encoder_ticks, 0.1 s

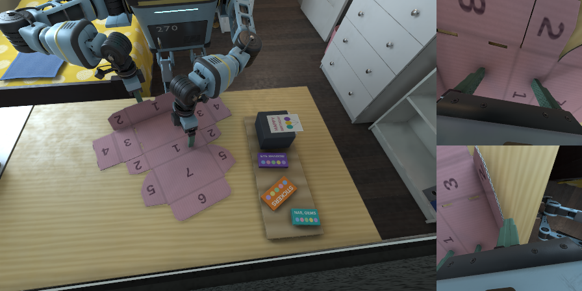R joints 131 48 -94 119 94 -89 -35, 452 -200 76, 0 0 -100, -96 -27 0, 0. L joints 112 0 -77 60 75 -87 -15, 605 -49 16, 4 -14 -99, 96 29 0, 100. Torso joints 291. Base. Camera 1057 -25 653, -50 12 -86, 21 98 2
3535,2595,975,3405,3120,1040,1652,0,3323,2050,1177,2733,2900,1054,1875,100,291,0,0,2048

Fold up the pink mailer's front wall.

3527,2569,978,3356,3114,1048,1629,0,3312,2048,1170,2728,2895,1065,1867,100,292,0,0,2048
